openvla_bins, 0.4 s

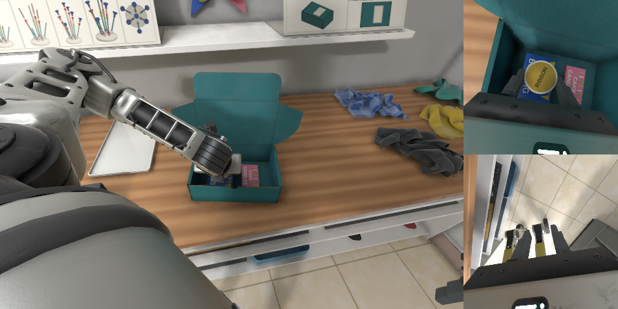R 343 226 283, 0 70 72, 76 47 -45, 40. L -31 40 575, 2 18 98, 100 3 -3, 62. Base. Head 40 46. Camera 501, 0 -69 -72

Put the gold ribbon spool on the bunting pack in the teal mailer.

128 128 128 128 128 128 92 128 139 139 128 128 128 183 128 128 128 128 128
